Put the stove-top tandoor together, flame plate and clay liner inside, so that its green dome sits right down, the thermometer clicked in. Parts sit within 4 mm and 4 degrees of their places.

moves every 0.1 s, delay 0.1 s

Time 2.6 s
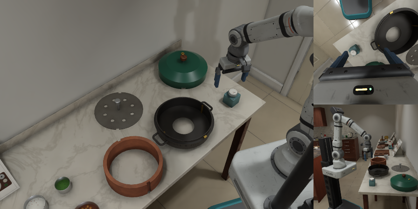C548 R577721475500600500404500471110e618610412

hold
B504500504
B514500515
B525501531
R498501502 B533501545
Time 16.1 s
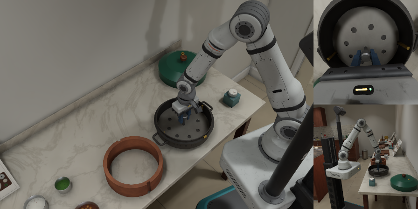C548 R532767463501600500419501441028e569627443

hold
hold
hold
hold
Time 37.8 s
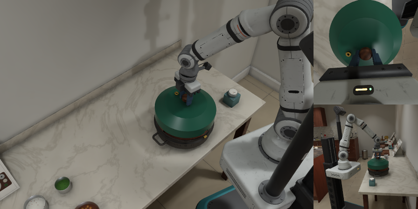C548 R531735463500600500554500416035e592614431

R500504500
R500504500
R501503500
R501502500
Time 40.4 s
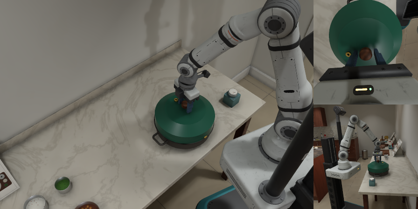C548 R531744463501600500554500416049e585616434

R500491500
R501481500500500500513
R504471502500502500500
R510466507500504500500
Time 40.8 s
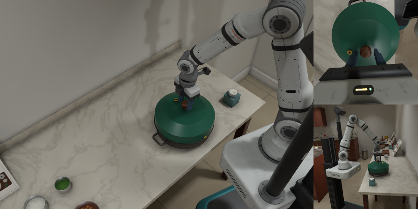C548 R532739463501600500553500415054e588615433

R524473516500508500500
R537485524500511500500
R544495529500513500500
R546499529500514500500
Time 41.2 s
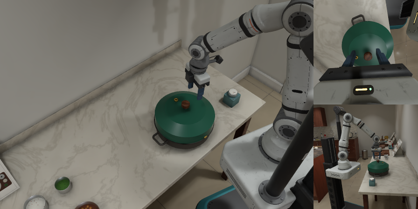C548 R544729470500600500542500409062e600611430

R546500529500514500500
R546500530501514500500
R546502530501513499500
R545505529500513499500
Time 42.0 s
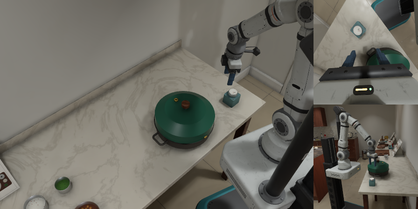C548 R582735495500600500501500400062e610611435

R526540518500513499500
R518544512501512500500
R511538506501510500500
R506529502500507499500
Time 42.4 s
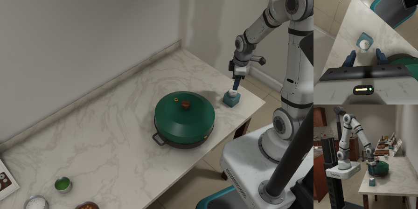C548 R592751502499600500483500401062e609615451

R502519501
R500511501501501500500
R500505500
hold
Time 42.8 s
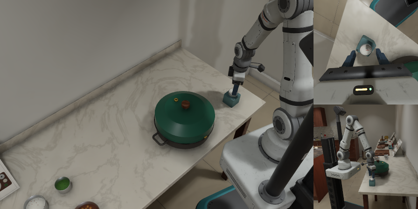C548 R593759503500600500478500402062e607619459

hold
R500500500
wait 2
R498507500
R497513501
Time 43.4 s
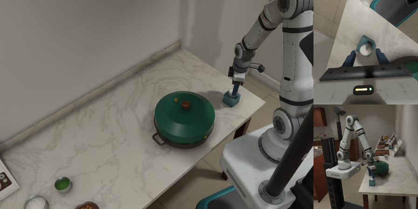C548 R593759503500600501478500402062e606619460

R497516501
R499515500499500500460
R500512500499500500460
R500507501500500500460
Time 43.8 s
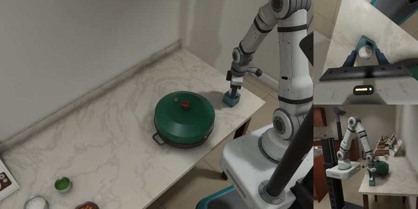C548 R592766503500600499478499402055e604623465

R500503500501500500460
R500501499500500500460
R500501499500500500490
R500501500500500500490
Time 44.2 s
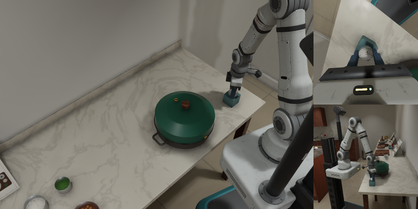C548 R592767503500600500478500402042e604624467

R500501500500500500490
hold
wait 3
R500494500
R500487500
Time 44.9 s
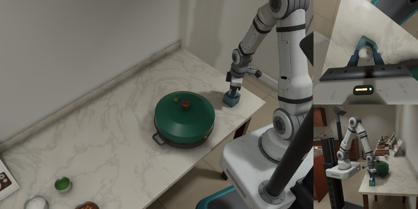C548 R592767503500600500478500402042e603624467

R500475500
R500464500
R500454500
R499448499
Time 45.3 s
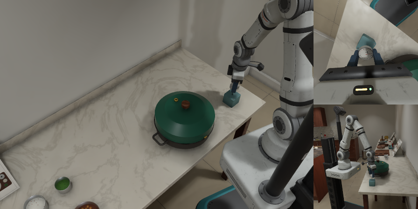C548 R592754503500600500478500402042e606619458

R493447496500501500500
R484451493
R472461489
R461472485
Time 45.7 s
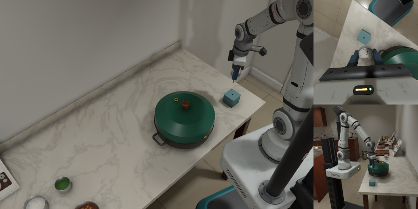C548 R587733501500600501477501403042e611611439

R453484481499501501500
R450493480
R449499479
R449501479
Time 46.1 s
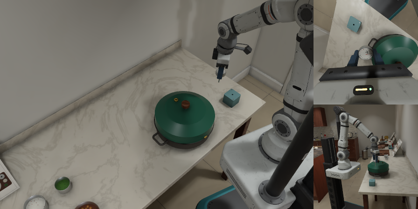C548 R567726493500600500476500403042e609610433

R448501479
R449502479500501500500
R449502479
R449502480499501501500
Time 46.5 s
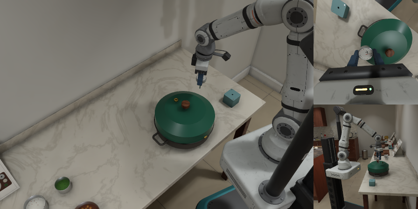C548 R545727483501600501476501403042e601612434

R453503482
R460504484
R470505488
R480504492
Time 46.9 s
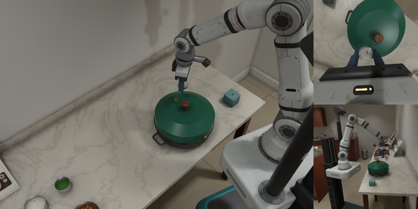C548 R527727476500600500475500403042e591615435

R489503496
R495503498
hold
hold
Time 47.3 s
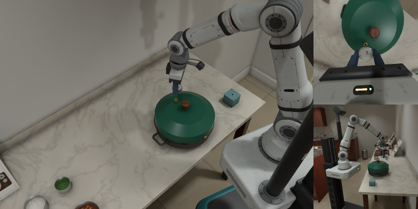C548 R522729474500600500475500403042e587616436

hold
R500500500
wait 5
R500501500
R500502500
R500503501
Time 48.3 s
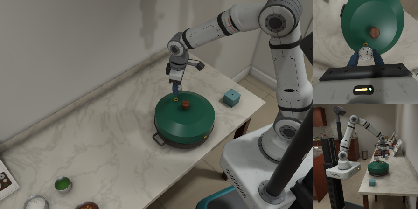C548 R522729474500600500475500403042e586616436

R500504501
R500504500
R500504500
R500505500
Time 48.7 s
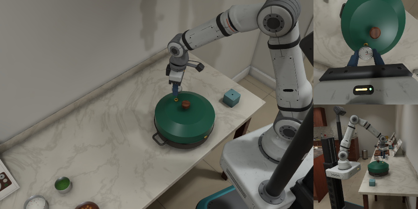C548 R522731474500600500475500403042e586617436

R500505500
R500504500
R500504499
R500505500
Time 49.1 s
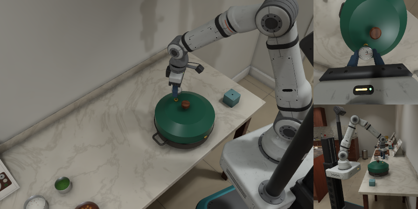C548 R522733474500600500475500403042e585617437

R500505500
R500504500
R500503500
hold
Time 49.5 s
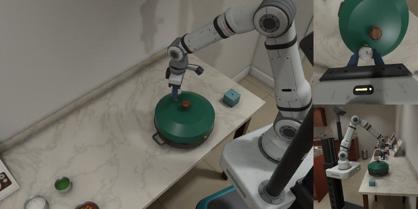C548 R522735474500600500475500403042e583618438

hold
hold
R501504499
R501507499
R500509500
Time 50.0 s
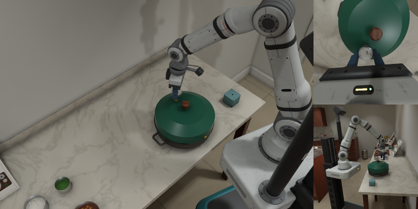C548 R522737474500600500475500403042e583618438

R500510500
R500512500
R500511500
R500513500
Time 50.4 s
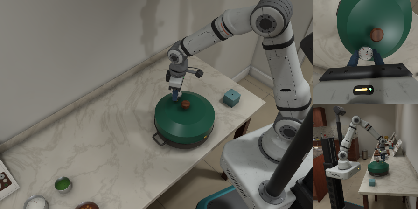C548 R522739474500600500475500403042e581619439

R500516500
R500517500
R500514500
R500513500
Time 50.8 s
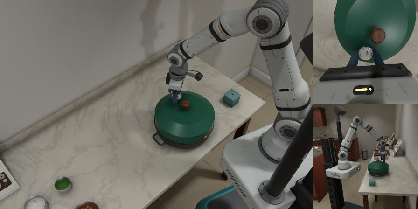C548 R522743474500600500475500403042e580620440

R500513500
hold
R500511500
R500509500
R500507500
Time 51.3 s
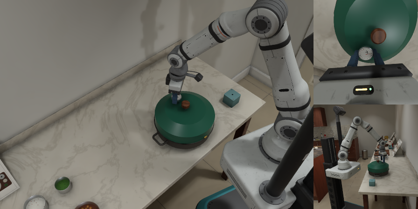C548 R522744474500600500475500403042e579621441

R500505500
R500503500
R500502500
hold
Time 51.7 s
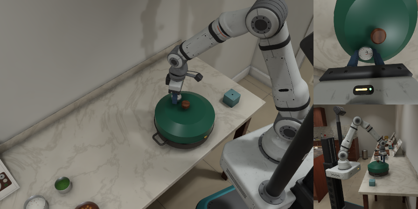C548 R522744474500600500475500403042e579621440

hold
R500500500
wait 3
R500501500500500500515
R500502500
hold
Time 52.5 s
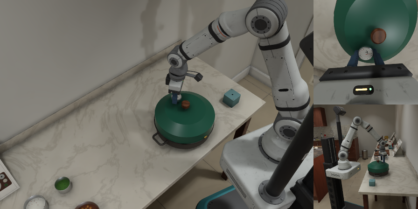C548 R522744474500600500475500403043e579621440

hold
hold
hold
hold
R500493500
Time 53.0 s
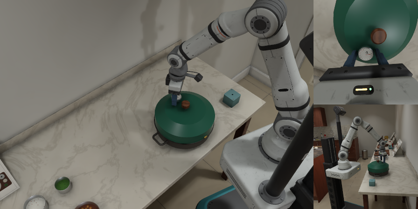C548 R522744474500600500475500403057e579621441

R500485500
R500476500
R501469499500500500540
R505462497500500500540
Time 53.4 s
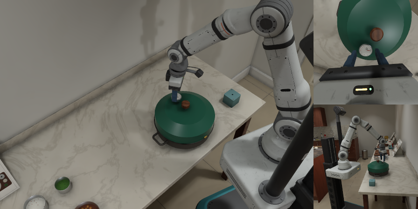C548 R522737474500600500475500403057e582619439

R511460494500500500540
R519464489500500500540
R526470484500500500536
R528479482
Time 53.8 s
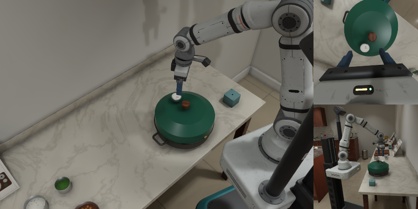C548 R528721471499600500475500403088e594613432

R526486484
R519491488
R513494492
R507497496
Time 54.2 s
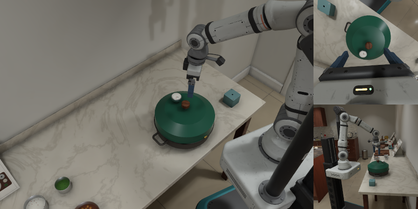C548 R538715464499600500475500403110e606610424

hold
hold
hold
hold
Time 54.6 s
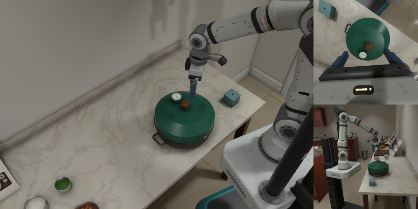C548 R539714464499600500475500403110e608609423

hold
hold
hold
hold
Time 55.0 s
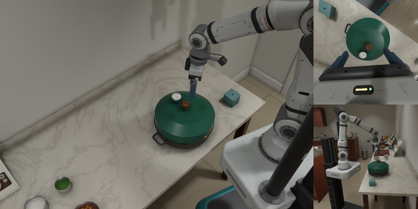C548 R539714464500600500475500403110e608609423

hold
hold
hold
hold
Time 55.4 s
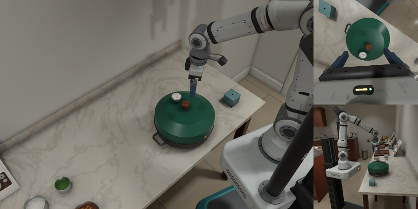C548 R539714464500600500475500403110e608609423

done
